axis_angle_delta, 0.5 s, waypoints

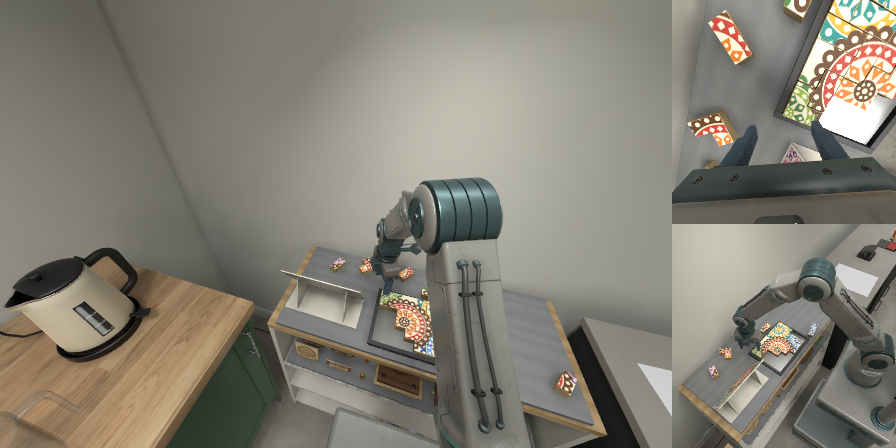R 553 169 892, 1 -1 -100, -90 -44 0, 71. Base. Camera 6 174 1556, 75 22 -62, 28 -96 0

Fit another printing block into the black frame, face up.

position: 5.5 3.6 0.0; rotation: 0.00 0.01 1.00 58.0; gripper: 7.2
base: 0.0 0.0 0.0
